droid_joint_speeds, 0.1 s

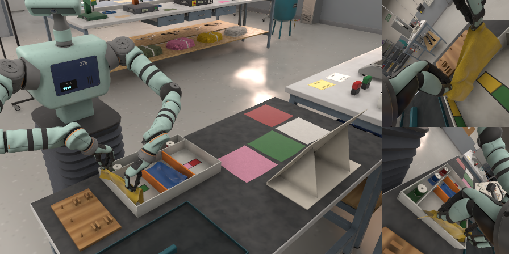R joints 63 53 -75 116 95 -52 -5, 360 -54 129, 0 0 -100, 1 100 0, 0, tips 13 31 105, 17 41 105, 4 39 104. L joints 63 25 -62 70 109 -66 -29, 497 -17 97, 0 -1 -100, 1 100 -1, 0, tips 13 -36 103, 16 -47 104, 4 -46 104. Torso joints 316. Base. Camera 1310 -441 856, -66 56 -50, 65 76 0

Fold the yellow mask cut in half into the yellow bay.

[-0.09, 0.00, -0.02, -0.03, -0.05, 0.05, -0.09, 1.00, 0.000, 0.000, 0.000, 0.000, 0.000, 0.000, 0.000, 0.000, 0.000, 0.01, -0.07, 0.00, -0.09, -0.01, 0.01, -0.04, 1.00, 0.000, 0.000, 0.000, 0.000, 0.000, 0.000, 0.000, 0.000, 0.000, 0.000, 0.000, 0.000, 0.00]
